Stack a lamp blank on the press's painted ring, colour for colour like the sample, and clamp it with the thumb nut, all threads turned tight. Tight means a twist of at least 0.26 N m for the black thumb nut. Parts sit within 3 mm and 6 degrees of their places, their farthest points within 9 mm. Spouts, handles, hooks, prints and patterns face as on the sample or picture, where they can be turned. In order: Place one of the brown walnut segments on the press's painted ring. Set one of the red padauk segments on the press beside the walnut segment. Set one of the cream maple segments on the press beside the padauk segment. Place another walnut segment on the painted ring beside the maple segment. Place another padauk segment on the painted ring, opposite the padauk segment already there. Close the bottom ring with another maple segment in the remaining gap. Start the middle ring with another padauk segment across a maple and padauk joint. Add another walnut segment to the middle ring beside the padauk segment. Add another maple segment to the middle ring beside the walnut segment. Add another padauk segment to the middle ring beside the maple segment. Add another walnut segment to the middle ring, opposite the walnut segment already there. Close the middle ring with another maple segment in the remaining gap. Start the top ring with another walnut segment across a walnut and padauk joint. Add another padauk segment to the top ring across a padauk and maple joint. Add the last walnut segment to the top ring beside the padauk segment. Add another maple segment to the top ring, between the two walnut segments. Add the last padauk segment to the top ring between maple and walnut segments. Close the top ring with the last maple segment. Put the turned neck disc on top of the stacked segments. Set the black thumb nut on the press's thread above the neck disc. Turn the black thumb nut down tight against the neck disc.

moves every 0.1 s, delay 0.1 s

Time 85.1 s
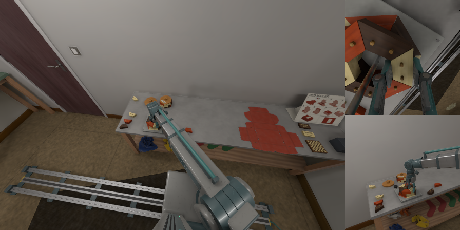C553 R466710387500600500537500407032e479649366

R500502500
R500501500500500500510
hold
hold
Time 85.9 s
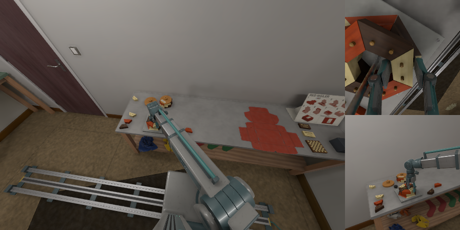C553 R466710386500600500537500407042e479648365

R512465494500501500500
R523461488500503500500
R539474481500505500500
R551494474500507500500
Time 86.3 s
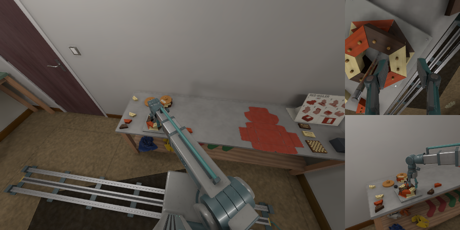C553 R473699383500600500535500406051e485639362

R559514470500508500500
R563525468500508500500
R561529469500508499500
R557529471500507499500
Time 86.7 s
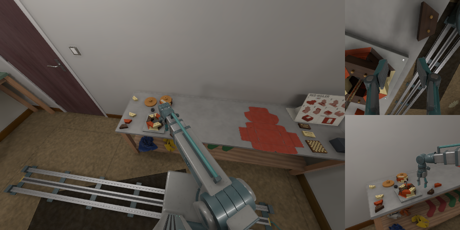C553 R492704373499600500526500403051e502643351

R544523478500506499500
R531516484
R517509491
R508504496500501500500
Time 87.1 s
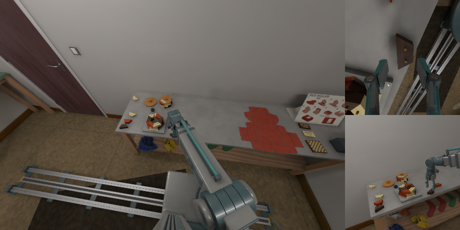C553 R504711367500600500521500402051e512648344

hold
hold
hold
R500508500
R499516500
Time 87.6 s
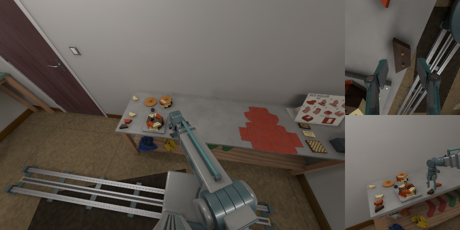C553 R505711367500600500520500402051e513648344

R499523500
R499524500
R500520500
R500515500500500500460
